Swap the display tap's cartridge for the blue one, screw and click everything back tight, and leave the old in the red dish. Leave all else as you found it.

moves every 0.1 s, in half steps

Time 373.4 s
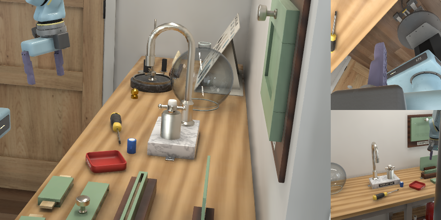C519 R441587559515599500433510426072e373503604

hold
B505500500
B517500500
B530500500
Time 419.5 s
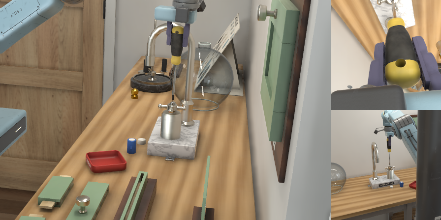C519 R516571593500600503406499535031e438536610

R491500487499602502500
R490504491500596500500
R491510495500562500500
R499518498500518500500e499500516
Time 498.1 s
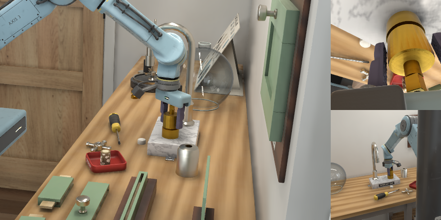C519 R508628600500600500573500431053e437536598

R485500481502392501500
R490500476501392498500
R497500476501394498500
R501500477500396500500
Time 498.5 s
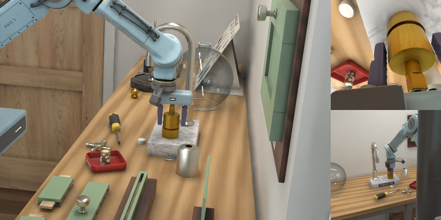C519 R506628595500600500600500507053e435536589

R504500478500396500500
R512500481500396500500
R517500484502398501500e506534445
R516500490500422500483e507536443
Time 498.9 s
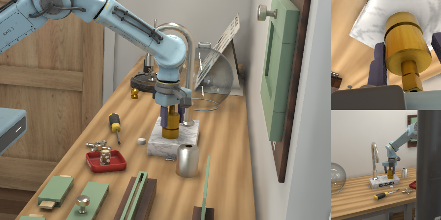C519 R508628591500600500568500574053e436541579

R506500493500466500500
R501500502500492500500
hold
hold
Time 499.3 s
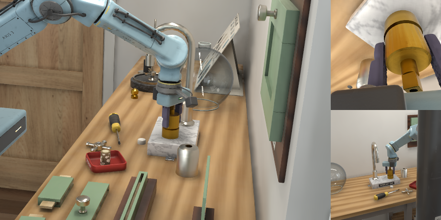C519 R509628591500600500561500579044e436543575

hold
R497502503500522500500e499490516
R491502510500562500500e498474548
R489502516500592500500e498472554
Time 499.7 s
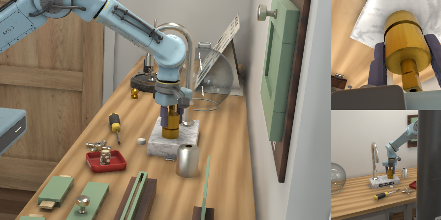C519 R508628592500600500582500557044e436540580

R490502518500602500490e499478546
R494502519500606500500
R498502520500604500500
R502502521499604502500
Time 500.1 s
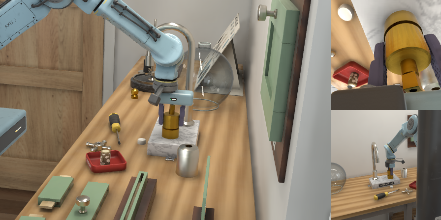C519 R507628596500600500598500481044e436536589

R506502521499606502500
R511502520499608502500
R514502517500610500500
R517502513499610502500
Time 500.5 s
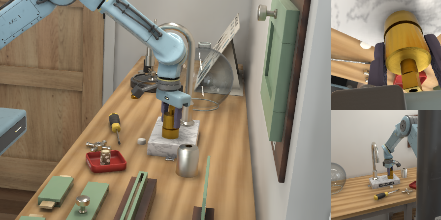C519 R509627600500600500552500415044e437536599

R520502508499612502500
R522502504500610500500
R521504500500610500500
R520504496500610500500
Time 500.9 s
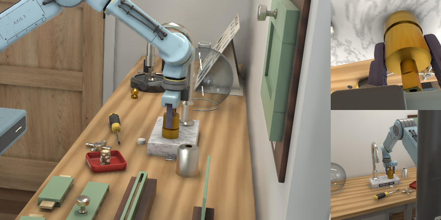C519 R513627601500600500472500404044e440539607

R519504491500610500500
R516504488500600500500
R509504492500560500500
R503504497500522500500
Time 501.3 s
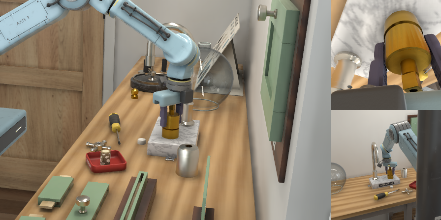C519 R516627599500600500424500435044e443542612

hold
hold
R500500500500500500500
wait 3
R500500500500500500510
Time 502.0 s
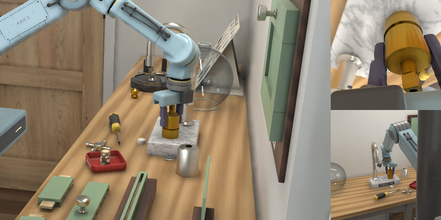C519 R516627599500600500423500436044e443542612

R500500500500500500509
hold
hold
R500500500500494500500
